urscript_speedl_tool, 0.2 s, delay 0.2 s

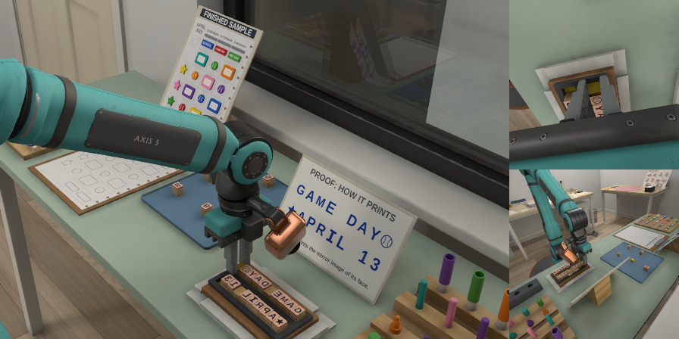R -15 751 900, 0 100 0, 75 0 66, 19. Camera 1536, 1 53 85, 100 -2 0

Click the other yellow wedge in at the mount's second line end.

speedl(in_tool([0.000, -0.001, -0.013, 0.00, 0.00, 0.00]), a=5)
rq_move(177)
